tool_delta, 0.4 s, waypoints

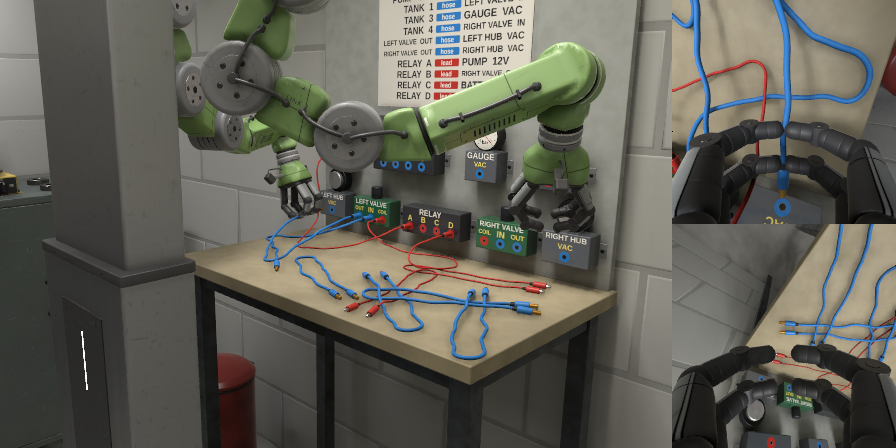R 334 216 979, 8 91 40, -98 0 19, 13, tips 18 -15 130, 18 14 130, -18 15 130, -18 -14 130. L -79 338 1620, 28 95 -15, -65 30 69, 0, tips 18 7 130, 18 -8 130, -18 -9 129, -18 8 129. Base. Camera 395, 0 21 98, 100 0 0

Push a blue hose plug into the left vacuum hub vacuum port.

R500500500500500500501t500500500i500501500m500500500r500499500 L482502509500500503500t500486490i500522484m500521486r500480486
